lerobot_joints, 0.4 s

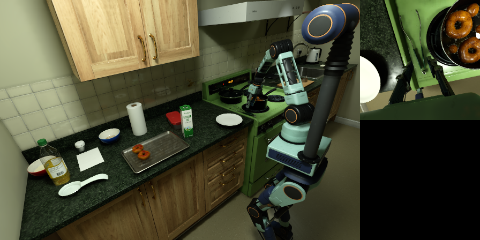R joints 26 29 -18 102 24 42 -50, 469 -319 990, 22 -2 -97, -12 -99 0, 46. Torso joints 385. Base. Camera -213 993 1626, 69 -55 -46, -66 -74 -10
{"j1.pos": 25.8, "j2.pos": 29.1, "j3.pos": -17.7, "j4.pos": 101.9, "j5.pos": 24.0, "j6.pos": 41.8, "j7.pos": -50.3, "grip.pos": 33, "t1.pos": 385.3, "forward.pos": 0.0, "left.pos": 0.0, "turn_left.pos": 0.0}

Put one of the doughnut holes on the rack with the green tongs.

{"j1.pos": 27.4, "j2.pos": 34.4, "j3.pos": -15.7, "j4.pos": 104.0, "j5.pos": 30.1, "j6.pos": 34.3, "j7.pos": -56.2, "grip.pos": 33, "t1.pos": 385.8, "forward.pos": -0.1, "left.pos": -0.2, "turn_left.pos": 0.0}
